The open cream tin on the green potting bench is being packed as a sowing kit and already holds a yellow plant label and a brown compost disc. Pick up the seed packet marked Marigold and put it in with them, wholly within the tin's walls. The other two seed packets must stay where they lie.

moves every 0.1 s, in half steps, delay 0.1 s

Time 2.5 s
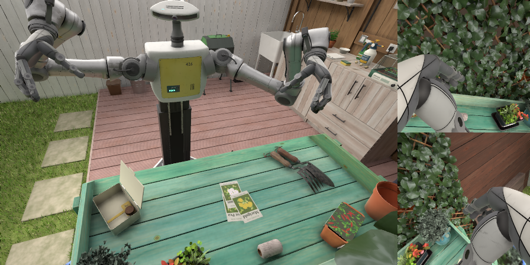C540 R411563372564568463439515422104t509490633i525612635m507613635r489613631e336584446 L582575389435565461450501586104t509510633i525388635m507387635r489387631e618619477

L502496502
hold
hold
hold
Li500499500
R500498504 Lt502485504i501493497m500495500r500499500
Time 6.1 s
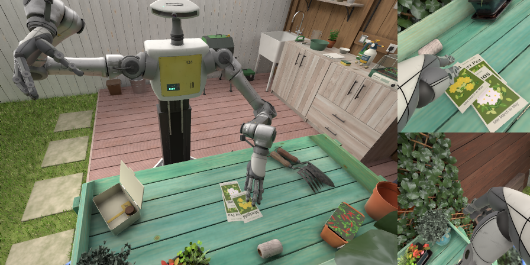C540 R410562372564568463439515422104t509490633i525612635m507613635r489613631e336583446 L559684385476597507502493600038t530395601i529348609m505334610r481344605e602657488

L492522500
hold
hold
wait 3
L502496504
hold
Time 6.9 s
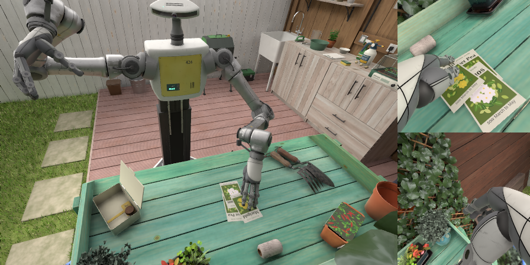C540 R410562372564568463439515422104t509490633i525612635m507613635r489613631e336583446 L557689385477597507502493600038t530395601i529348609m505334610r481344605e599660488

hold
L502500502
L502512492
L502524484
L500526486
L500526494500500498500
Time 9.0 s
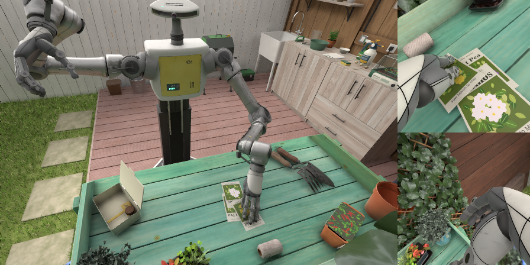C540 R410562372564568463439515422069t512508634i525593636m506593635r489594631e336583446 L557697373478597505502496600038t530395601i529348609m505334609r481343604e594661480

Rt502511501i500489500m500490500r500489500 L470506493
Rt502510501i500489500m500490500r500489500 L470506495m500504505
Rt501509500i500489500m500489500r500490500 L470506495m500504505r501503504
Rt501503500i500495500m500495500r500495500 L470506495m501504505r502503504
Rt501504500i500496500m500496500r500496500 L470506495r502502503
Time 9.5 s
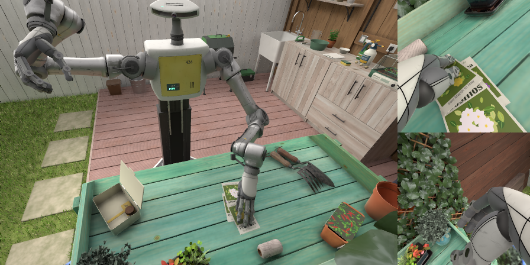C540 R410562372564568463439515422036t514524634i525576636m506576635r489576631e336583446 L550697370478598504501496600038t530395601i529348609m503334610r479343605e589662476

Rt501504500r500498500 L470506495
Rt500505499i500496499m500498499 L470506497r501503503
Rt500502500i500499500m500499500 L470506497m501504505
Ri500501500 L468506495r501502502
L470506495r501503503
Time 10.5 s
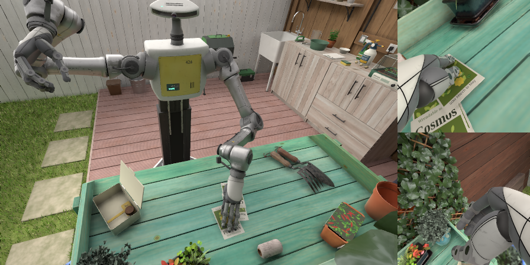C540 R410562372564568463439515422026t515529634i525572635m506572635r489573631e336583446 L535697365478598504502496600038t530395601i529348609m505335611r481344605e580663469

R502500502 L472508494m499502502
R500506496496500502500 L470508495m499502501r500502502
R498514492492498502500 L470508497m499502501
R498522486488496504500 L472508496m499501500
R496528480484496506500 L470508499m499501499r499501501
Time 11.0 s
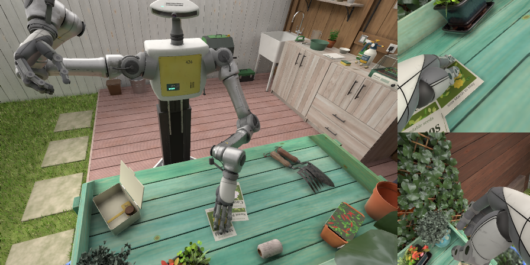C540 R410564371563567461439512421026t515529634i525572635m506572635r489573631e336586446 L527697363478597504502497600037t530395601i529348609m505336613r482345607e575663466

R496536474480496506500 L468508507m499500498
R494540472476494506500 L468506515m499500497
R494544472474494506500 L464504525m500502500r500503503
R492544472476494506500 L463504535m500498497r501503504
R494544472476494508500 L461504541m500497496
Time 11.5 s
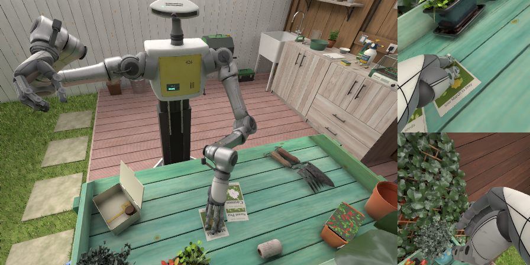C540 R408574363561563452443493418026t515529634i525572635m506572635r489573631e336604444 L519697364478597505502496600038t530395601i529348609m504334608r480343604e570665465

R493544470474494508500 L461502541m500501502
R493544470474496506500 L461502539m500501502
R491546468476496506500 L461504539504498502500m500501503r500504505
R491548468476494508500 L459504541m500501503r500505506e486512506
R491546470474494508500 L461504541m500502504e486512506
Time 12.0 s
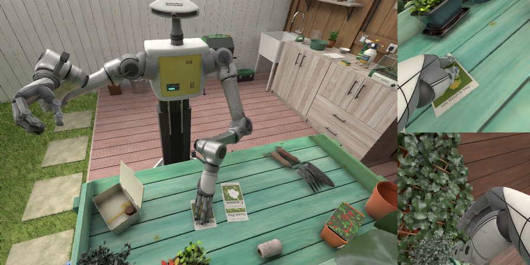C540 R405586353560556442449471419026t515529634i525572635m506572635r489573631e339625448 L508697373478597505502495600039t530395601i529348609m505333607r481342604e566670469

R491544470474494506500 L461504541m500502503r500504505
R493546470476494506500 L459504541m500503504
R493546470476494506500 L459504541m500502503r499503504
R492544474474494506500 L461504539
R494548480476494508500e528558526 L459504541m500503504r499505505e492500498
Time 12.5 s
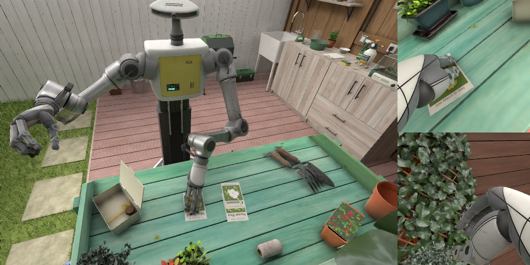C540 R403598344559546434456450425026t515529634i525572635m506572635r489573631e346645453 L497697383478597504501496600039t530395601i529348609m505333609r481342604e562674472

R496548488476494508500 L461504541506500500500m500506506e504492490
R498546502476492510500 L461504543e498496492
R498548516478490510500 L459504541m501504504r500505504e496498492
R501546532480488510500 L457504541m501503502r501505505e498492488
R503548542480488512500 L459506541506500502500e492496492
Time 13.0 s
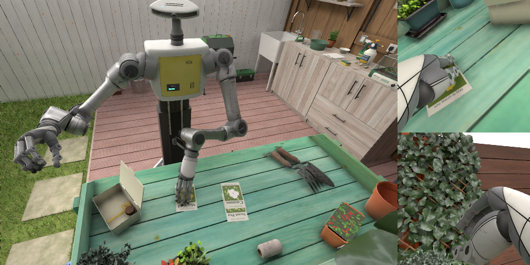C540 R402611342561537430467431436026t515529634i525572635m506572635r489573631e351658462 L487697392478598504500496600038t530395601i529348609m504334610r480344605e561675472

R505546552480488512500 L461506543m501503503
R507546556480488512500 L459504543m500501502r501505505
R507546558482486512500 L459504541m500501502
R507548558482486514500 L459504541m500504504r501506506
R507548558482486514500 L461506541m500503504r500506506
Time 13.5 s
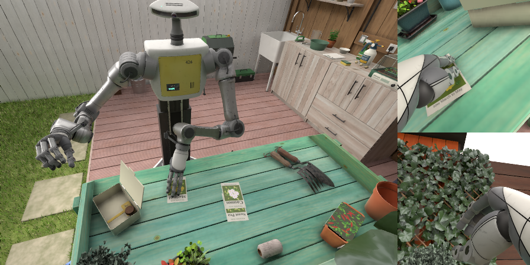C540 R403624355564531430483417447026t515529634i525572635m506572635r489573631e351663480 L476697402478597504500496600038t530395601i529348609m505334609r481344605e556676473

R509548558482486512500 L461506541m500503504r500506506
R509548558482486512500 L461506539r500506507e470508503
R507548558482486514500 L459506541506500502500e470508503
R507548558482486514500 L459506541r500505506
R507546558482486514500 L459506541r500505505
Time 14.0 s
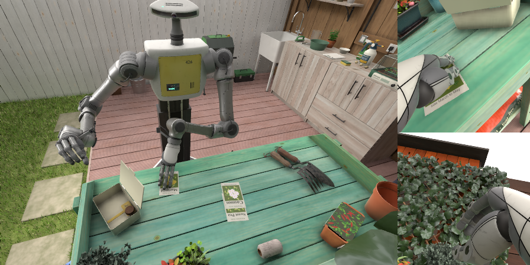C540 R404637371568528432499408461026t515529634i525572635m506572635r489573631e350663495 L465697411478597504500496600038t530395601i529348609m505334610r481344606e549679475

R507546556482486514500 L459506541
R507544554482486512500 L461506541m500504504r500505505
R507540548486488512500 L463506541
R505534542488488510500 L463506539506500500500
R505526532490490508500 L469506533e472502502
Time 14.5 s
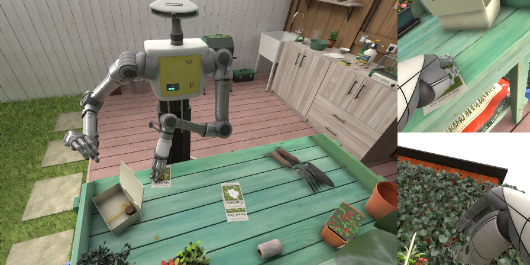C540 R406649385572526435514404477026t515529634i525572635m506572635r489573631e349660505 L455697421478597503499496600038t530395601i529348609m505334609r481344605e541682478

R504520524494494506500 L474506526
R504510512496496504500 L486504516
Lr501505506
hold
Lm500504505
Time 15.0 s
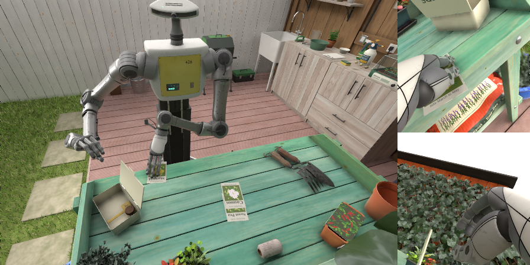C540 R407654390574526438520403484026t515529634i525572635m506572635r489573631e349659507 L449697426478598503499496600038t530395601i529348609m505334610r481344605e536682478

hold
L500506504r501504505
R500496504
Lr501504504
Li500497496r501506506
hold
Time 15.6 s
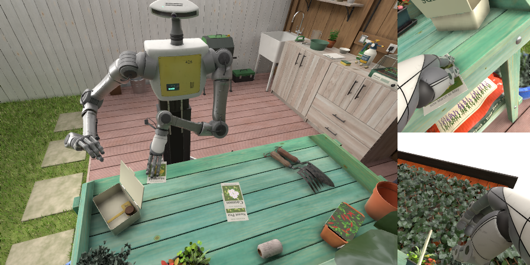C540 R406653391574526438520403484026t515529634i525572635m506572635r489573631e348659507 L449697426478598503499497600038t530395601i529348609m505334610r481344606e536682478

Lr501504505
hold
R508504510502504500500 L498506510r501504504
R518518526504508502500 L494506522m500504504
R531532543504510504500 L494490526r501503503e498496492
R541544559506514506500 L500462518r500505505e507476458
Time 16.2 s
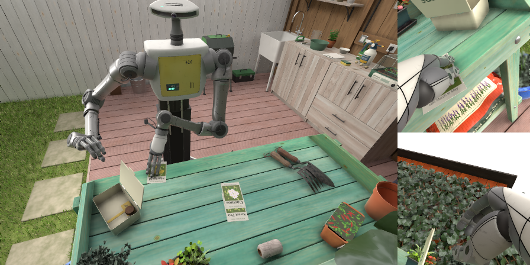C540 R408655392572527436520404482026t515529634i525572635m506572635r489573631e350660511 L449697427478598503499497600038t530395601i528348609m505334609r482343605e536683479

R549552567508518506500 L522446498502498502500m499503503e529460436
R553558571510518508500 L556446477496496500500m500498498r499498498e553464447
R555558573510518508500 L583456465490494500500m500497497r499496496e568478475
R553558573508518508500 L593462460488492500500m500497497e572486493
R553558573508518506500 L595466460486492498500e574486499
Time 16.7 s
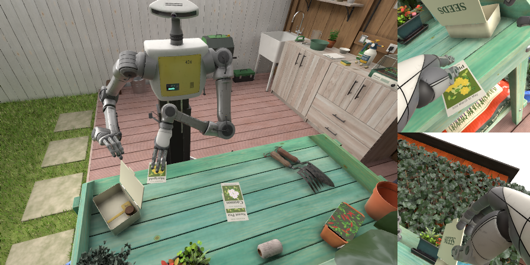C540 R420670409559536428522407471026t515529634i525572635m506572635r489573631e367665534 L458686424478597500496499600037t530395601i528348609m505336612r481345607e546676469

R551560573510518506500 L593468460484492498500e576484503
R555560569510518508500 L593470458484492498500e568490517
R563556561510518508500 L593470458486492498500e564492523
R573550547510516506500 L593470460486492498500e566486521
R581544531508514506500 L595470460484492498500e572480519
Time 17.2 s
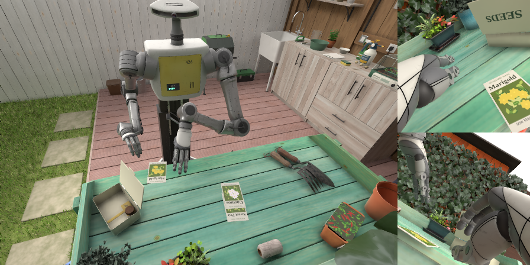C540 R434687427542546422521411459026t515529634i525572635m506572635r489573631e394663556 L484678412479597485489512599038t530395601i528348609m505335611r481344606e565673472

R574534515506510504500 L585472463486492498500e566478517
R558524509504506502500e556502507 L569476469488494498500
R534514505504504502500e524500504 L544484479492496500500
R512506504e506500502 L516492494496498500500
hold
